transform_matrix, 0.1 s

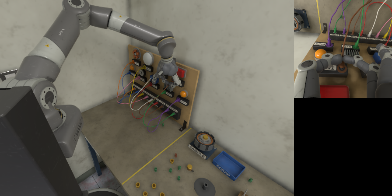R 448 -521 315, 21 -18 -96, 74 67 4, 0, tips 0 -13 158, 30 97 175, 0 10 160, -30 97 175. Base. Camera -367 -329 798, 82 -6 -58, -7 -100 0
matrix: -0.637 0.742 0.211 0.448 0.720 0.670 -0.181 -0.521 -0.276 0.037 -0.960 0.315; gripper: 0.000; thumb: 0.000 -0.013 0.158; index: 0.030 0.097 0.175; middle: 0.000 0.010 0.160; ring: -0.030 0.097 0.175
base: 0.000 0.000 0.000

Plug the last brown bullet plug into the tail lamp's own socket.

matrix: -0.625 0.740 0.246 0.452 0.705 0.671 -0.228 -0.523 -0.334 0.031 -0.942 0.322; thumb: 0.000 -0.006 0.153; index: 0.030 0.095 0.176; middle: 0.000 0.002 0.156; ring: -0.030 0.095 0.176
base: 0.000 0.000 -0.001
